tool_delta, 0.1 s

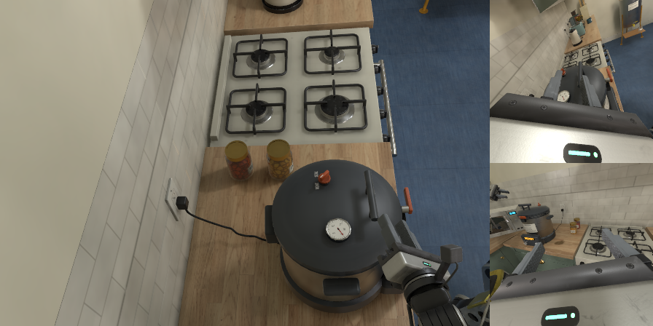R 625 870 1057, -96 7 -29, -29 -12 95, 110. L 165 791 404, -16 21 97, 78 63 -1, 35. Camera 1235, -11 80 58, 99 14 0

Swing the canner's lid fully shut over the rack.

done
